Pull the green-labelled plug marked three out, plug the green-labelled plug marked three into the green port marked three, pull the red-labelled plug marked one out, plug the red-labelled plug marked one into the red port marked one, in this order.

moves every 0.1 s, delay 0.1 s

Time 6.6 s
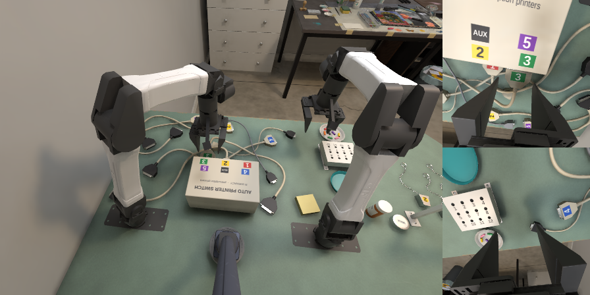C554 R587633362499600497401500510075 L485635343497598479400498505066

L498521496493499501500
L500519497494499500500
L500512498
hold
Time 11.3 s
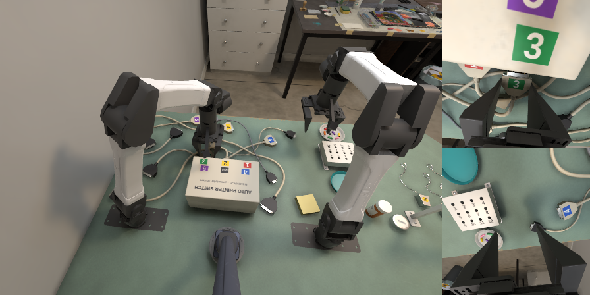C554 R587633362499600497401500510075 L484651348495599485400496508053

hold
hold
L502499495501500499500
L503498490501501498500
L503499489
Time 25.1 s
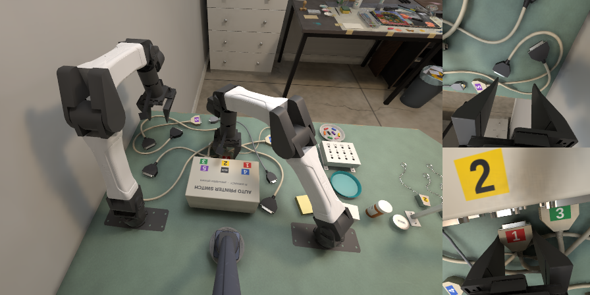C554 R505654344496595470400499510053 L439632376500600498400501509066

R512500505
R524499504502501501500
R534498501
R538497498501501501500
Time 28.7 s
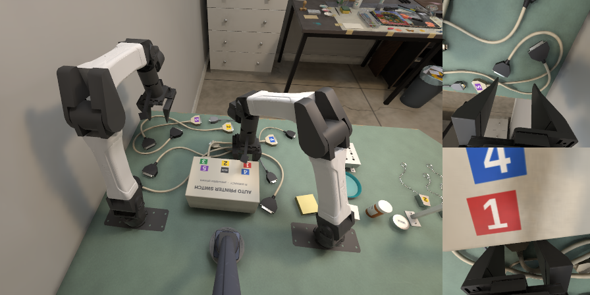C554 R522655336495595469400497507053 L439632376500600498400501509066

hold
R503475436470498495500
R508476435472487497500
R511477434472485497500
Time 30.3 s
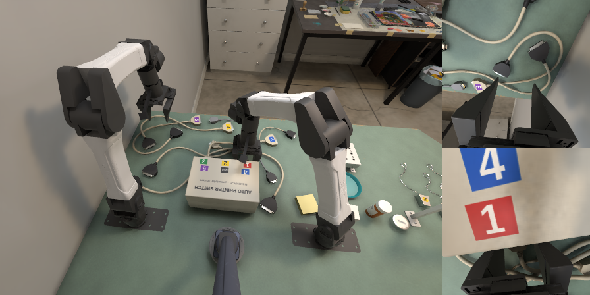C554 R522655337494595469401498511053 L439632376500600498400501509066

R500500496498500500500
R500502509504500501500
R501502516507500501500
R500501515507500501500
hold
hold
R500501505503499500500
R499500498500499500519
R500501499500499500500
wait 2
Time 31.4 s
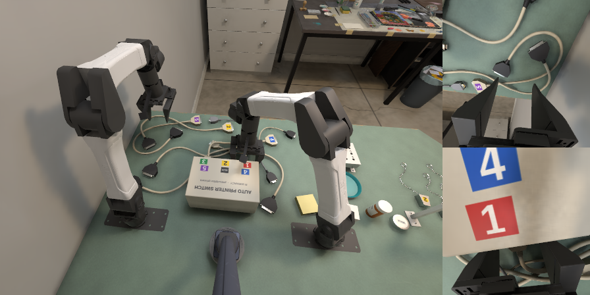C554 R522655336494595468401498511072 L439632376500600498400501509066

R500499500
R500490501
R500478503501500500500
R499466505505500500500
R500459506509499499500
R501456507514500499500
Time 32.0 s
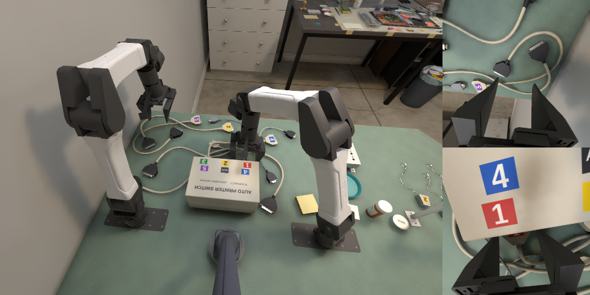C554 R522649337495595470401498511072 L439632376500600498400501509066

R500457506516500498500
R500462504515500498500
R501470504512500498500
R502482502507500499500
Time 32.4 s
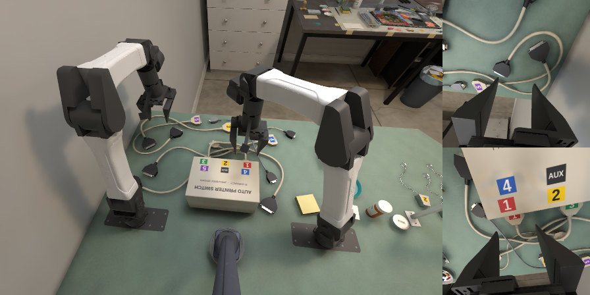C554 R521633340497599489401498510072 L439632376500600498400501509066

R501491501
hold
hold
hold
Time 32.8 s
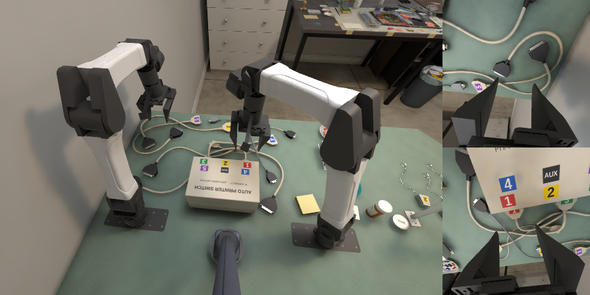C554 R522629340497600494401498510072 L439632376500600498400501509066

hold
hold
hold
hold
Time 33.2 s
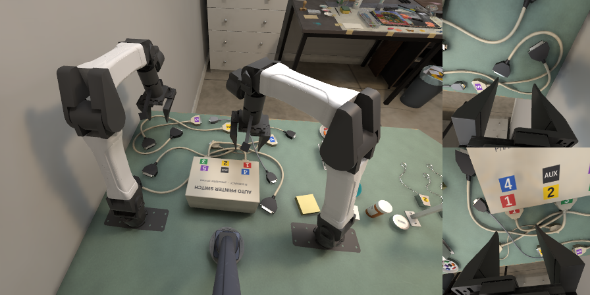C554 R522629340497600494401498510072 L439632376500600498400501509066

hold
hold
hold
hold
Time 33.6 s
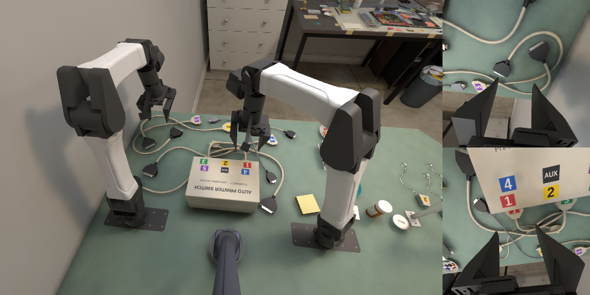C554 R522629340497600494401498510072 L439632376500600498400501509066

done
